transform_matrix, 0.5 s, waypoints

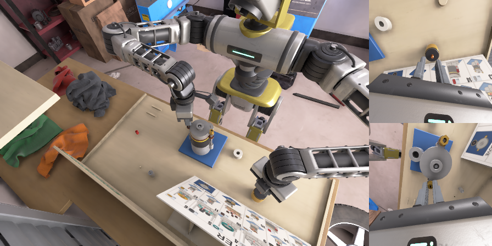R 348 -78 1039, 0 0 -100, 85 52 0, 12. L 403 234 957, 0 0 -100, 40 92 0, 25. Base. Camera 628 167 1586, -40 -38 -83, -55 83 -11
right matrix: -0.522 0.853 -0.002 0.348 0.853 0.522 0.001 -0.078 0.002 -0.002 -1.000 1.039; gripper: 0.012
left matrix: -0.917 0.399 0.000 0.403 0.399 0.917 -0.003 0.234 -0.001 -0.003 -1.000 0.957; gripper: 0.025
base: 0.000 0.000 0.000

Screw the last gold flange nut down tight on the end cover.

right matrix: -0.172 0.985 -0.002 0.348 0.985 0.172 0.001 -0.079 0.002 -0.002 -1.000 1.039; gripper: 0.000
